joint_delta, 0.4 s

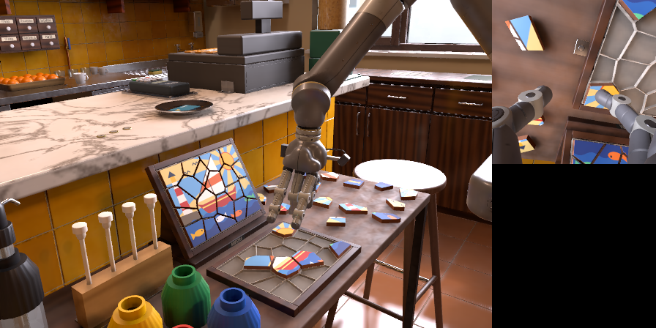R joints -3 31 26 115 -31 41 -71, 512 221 67, 4 5 -100, -22 98 4, 58, tips 0 -42 176, 30 125 157, 0 40 178, -30 122 159. Torso joints 708. Base. Camera -15 1039 517, 62 -71 -33, -76 -65 -3

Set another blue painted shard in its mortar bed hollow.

R676466555592473482202501t500500500i500499500m500500500r500504497 B500500500
